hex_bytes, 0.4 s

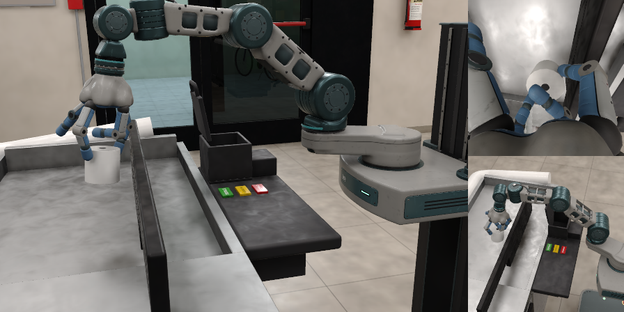R -281 265 981, -15 99 -7, 87 10 -48, 85, tips 0 -125 136, 42 0 157, 0 -21 116, -43 0 157. Camera 463, -1 28 96, 100 2 0

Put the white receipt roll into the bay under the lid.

8DF8BE4AB88E71EB50789800800800800800800800800800800800800
